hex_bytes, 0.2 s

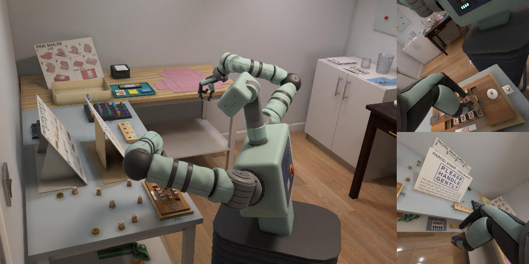R 67 667 1705, 0 100 0, -95 0 30, 10, tips 13 23 104, 13 55 105, 5 36 62. L -69 877 1298, -8 97 -22, -76 -20 -62, 4, tips 13 -26 104, 13 -49 106, 5 -37 56. Base. Camera 970, 2 44 90, 100 -5 0

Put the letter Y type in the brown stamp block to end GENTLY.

800800800800800800DDE80080080080080080080080080084F6BD7DE7E0823A3FFFF800800800800800800800800800800800800
